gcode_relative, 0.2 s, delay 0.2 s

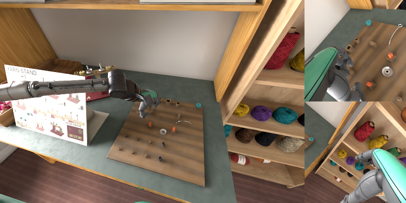R 352 -371 435, 0 0 -100, 100 0 0, 96, tips 15 -12 123, 21 106 124, 4 106 125, -13 107 122, -28 104 102. L 459 103 111, -4 -8 -100, -89 47 0, 25, tips 16 -19 107, 16 -75 108, 6 -44 74, -10 -41 66, -21 -40 59. Base. Head 12 39. Camera 126 18 508, 70 17 -70, 21 -98 -2

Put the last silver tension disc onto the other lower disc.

T2 G91 G1 X-7.3 Y-16.8 Z-31.8 A0.1 B0.0 C-0.5 S24.8
